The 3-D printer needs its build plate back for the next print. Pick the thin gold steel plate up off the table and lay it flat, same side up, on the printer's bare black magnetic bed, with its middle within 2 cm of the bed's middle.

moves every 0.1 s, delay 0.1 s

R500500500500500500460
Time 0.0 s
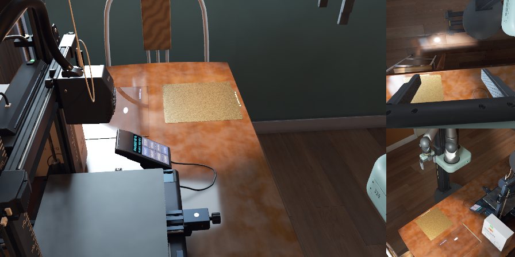C535 R582576473500600500511500401110e623496395

R497505503499502501460
R491512507497506502460
R484523512494511504460
R477533517491516506460
R472538522489519507470
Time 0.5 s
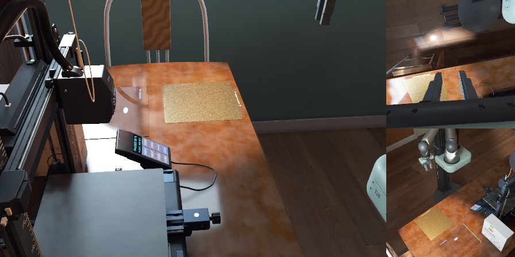C535 R577583477495600493499493400016e619497401

R471539522489520507500
R471538522490520507500
R471538522490520508500
R471539523490520508500
R471538523490519507500
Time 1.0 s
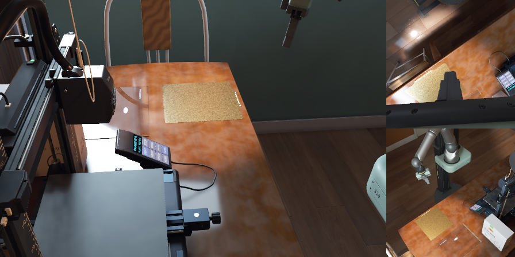C535 R561605489476595478465470411000e604505426

R470538523490519507500
R471538523490520508500
R471538523490520508500
R470537524490520508500
R470537525490520508500
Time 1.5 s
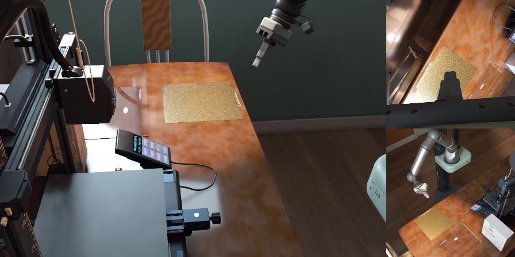C535 R545626502455585472441449438000e595521448

R471537525490520508500
R473535523490519507500
R475531520491517506500
R480524517494513505500
R486516512496509504500
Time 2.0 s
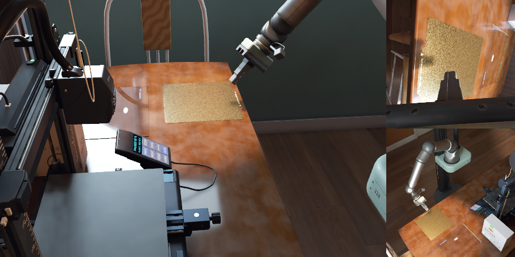C535 R530646514436573476432432472000e592540464

R492508507498506503500
R497503503
R499500500500500500500
hold
R500500500
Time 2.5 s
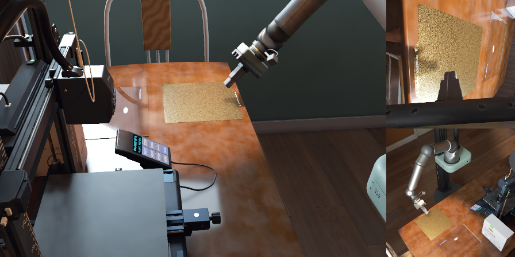C535 R527649516433571478433429478000e591546468

R499507499
R498519496
R498524496
R499520498
R500514500
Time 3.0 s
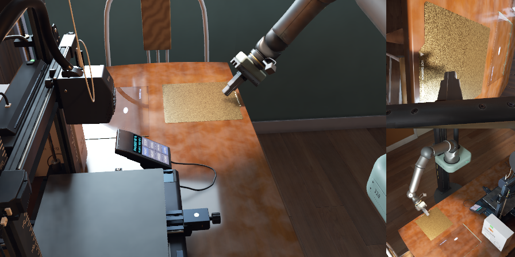C535 R526657515433571478433429478000e590550469

R500510500
R503507500
R507504501
R515504501
R520504502
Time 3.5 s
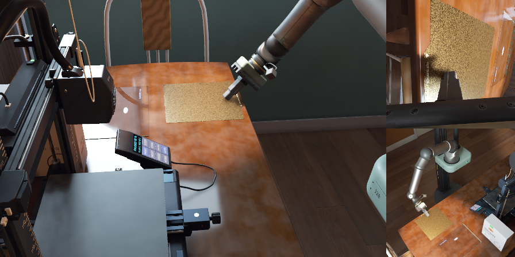C535 R528659516432570478433429478000e591553471

R521504502
R519504501
R514498501499500502500
R509489503497500508524
R512484507496500513500
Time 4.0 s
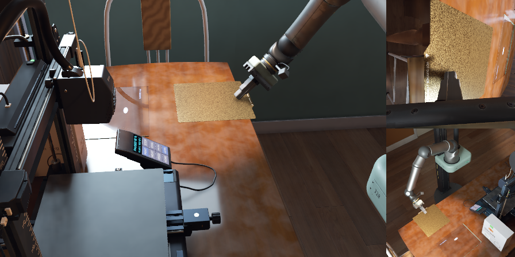C535 R537658517430567477436426479000e596551472

R520485512495500517500
R526492517494500520500
R528499519493500521500
R523507517493500522500
R516513514493500522500
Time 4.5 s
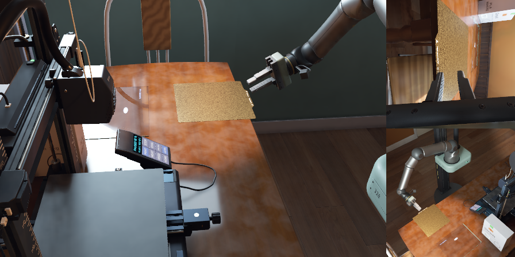C535 R548654525411537471465407489024e613563481

R508515509493500521500
R501514503494500519500
R499509501496500513500
R499504500
R500500500500500501500
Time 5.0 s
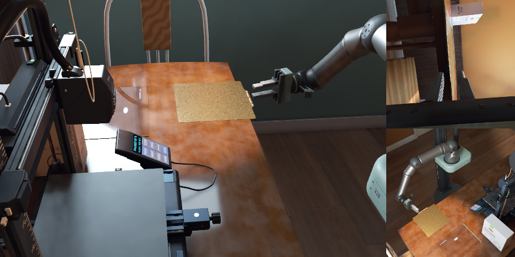C535 R551660528405504469496400499024e622592486

hold
hold
R496501498500500501500
R489502496499500503500
R484502495499500503500
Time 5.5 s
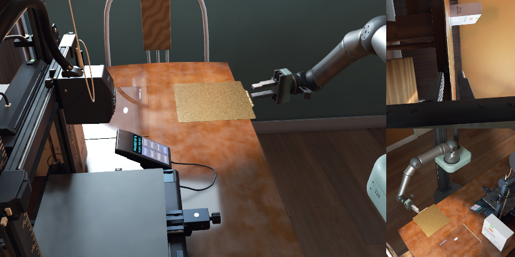C535 R550660527405502469498400499024e622593486

R485501495
R489500497
R494500499
R498500499
hold
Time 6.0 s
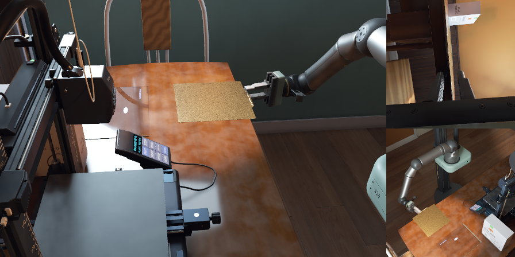C535 R544661526405500469500400500024e619595486

hold
R500500501500500500476
hold
hold
hold
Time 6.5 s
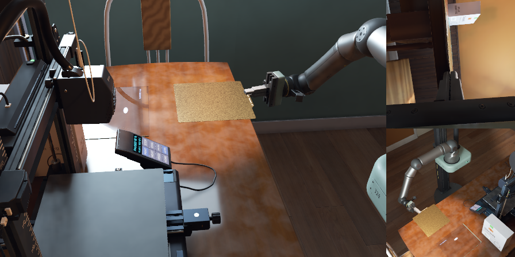C535 R544661526405500469500400500001e619595486

R500499500
R500495499500500501500
R500489500
R499482500499500502500
R498478500
R497478500499500502500
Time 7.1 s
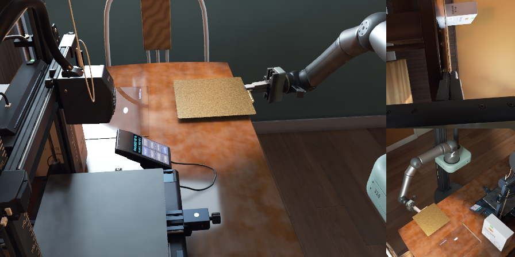C535 R544656525405499469501400501001e620591486

R497482499
R498490499500500502500
hold
R500499500
hold
R500497500
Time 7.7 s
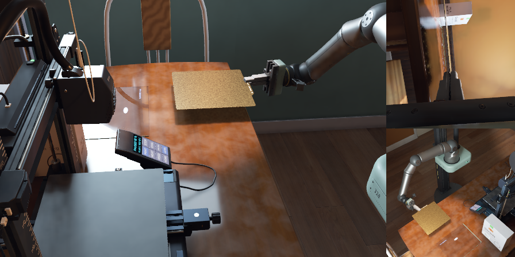C535 R543650525405498469502400500001e620585485

R498490498
R495482495
R490474486
R485470476
R482471465
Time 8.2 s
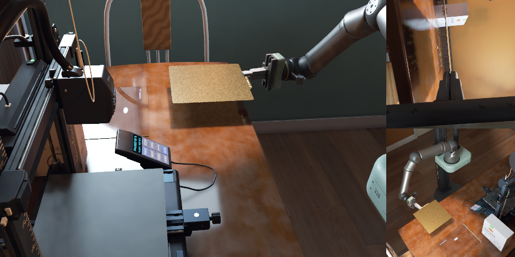C535 R539641521405498469502400500001e620577485

R481475457
R482480453
R483484451
R484487449
R484489449
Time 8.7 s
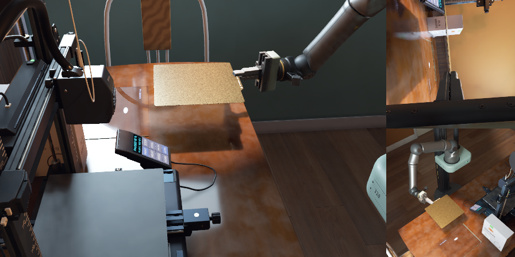C535 R530630496405498470502400500001e619556479

R485492448
R486493448
R487494448
R487495448
R487496447
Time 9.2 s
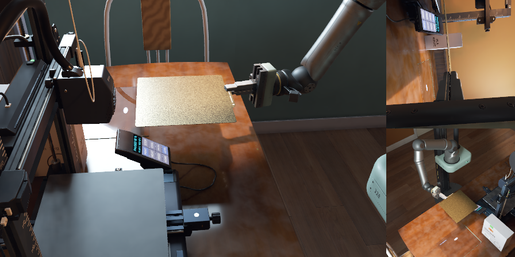C535 R522626467405498470502400500001e616546474

R488498447
R488498447
R488498447
R488499447
R489499447
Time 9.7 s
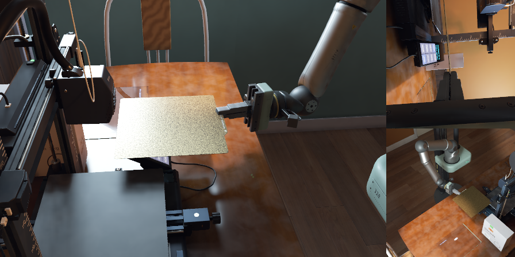C535 R515625438405498470502400500001e608545472

R489500447
R488500447
R488501447e466517498
R489501447e464520496
R490502450e462521493
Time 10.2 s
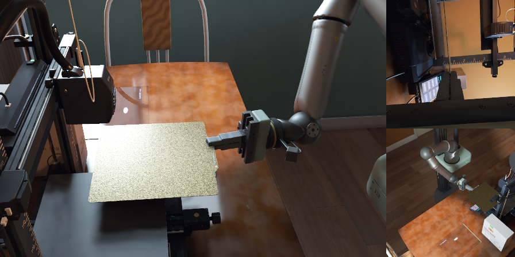C535 R509626408405498470502400500001e592551470

R490502453e462521491
R492501460e467519490
R495501468e474515492
R498501478e482512494
R499500486e489509496
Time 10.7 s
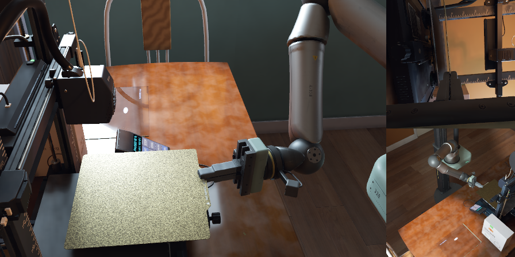C535 R505627386405498469502400500001e573561465

R500500493e495504499
R500499498e499501501
Re500501501
hold
R498499500
R492500498
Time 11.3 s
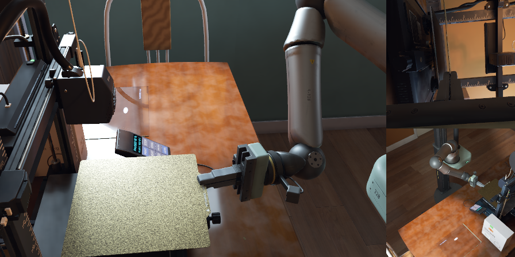C535 R505627383405498469502400500001e570562463

R485501496
R479502496e491503496
R476503497e491505497
R477504498e491506497
R481506498e491507497
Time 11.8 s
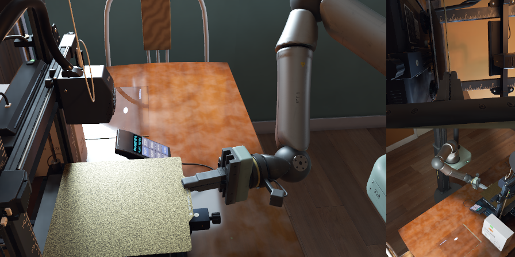C535 R496629382405498469502400500001e566563460

R488508499499500500500e494507499
R495509499e496507500
R499508500500500500500e497507500
R499507500e498507502
R500504500e498507501
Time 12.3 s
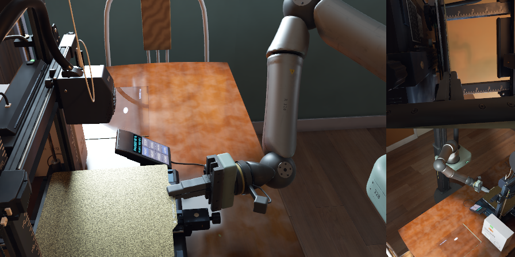C535 R490633381405500468500400500001e563567459

R500502500e499505501
R500498500e500501501
Re500500501
hold
hold
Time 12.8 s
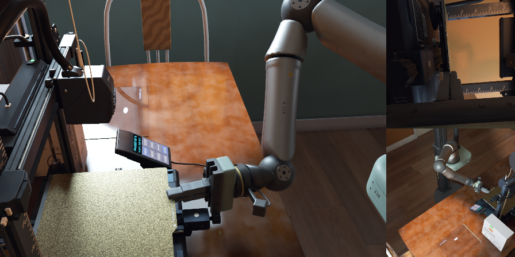C535 R490635381405500468500400500001e562568459

R500499500500500500514
hold
hold
hold
R502500501
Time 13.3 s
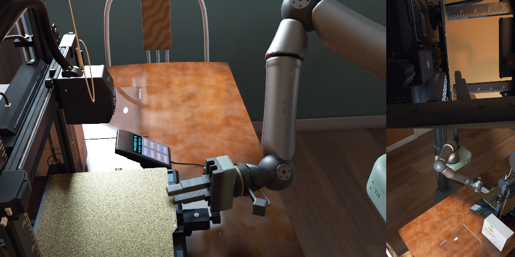C535 R490635381405500468500400500015e562568459

R507500502
R514499504
R522497507e513498510
R527495509e517496512
R527492509e517491510
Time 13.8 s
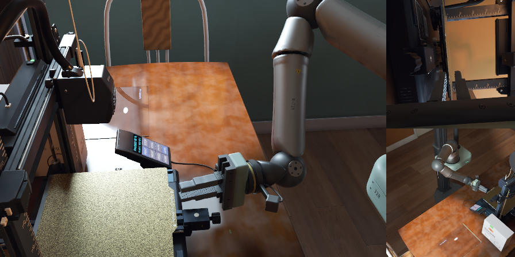C535 R498634384405500468500400500015e565567461

R524489507500500500525e516488508
R519489506
R514491505
R507495502
hold
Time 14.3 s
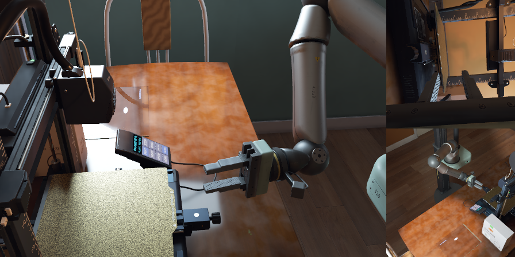C535 R508629387405500469500400500040e573561465

hold
hold
hold
hold
hold
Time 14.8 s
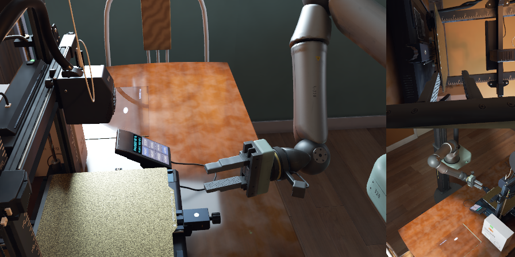C535 R508629387405500468500400500040e574561465

hold
hold
hold
hold
hold
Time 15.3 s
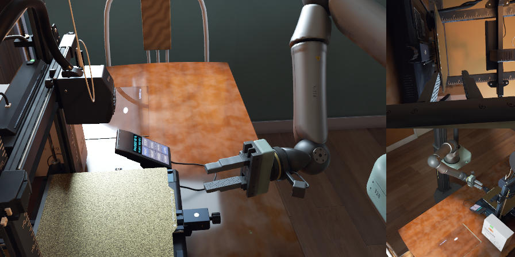C535 R508629387405500468500400500040e573561465

done
